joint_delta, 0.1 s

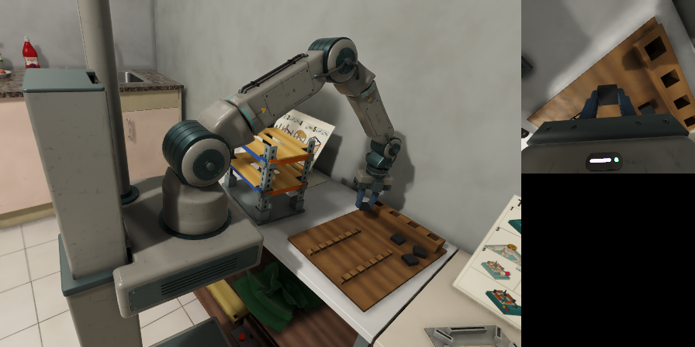R joints -1 54 -9 83 12 44 -73, 654 -46 87, 0 1 -100, 86 -50 -1, 34. Torso joints 598. Base. Camera -148 -513 604, 52 71 -47, 83 -54 11

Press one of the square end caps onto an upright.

R495425512557487522481490 B500500500
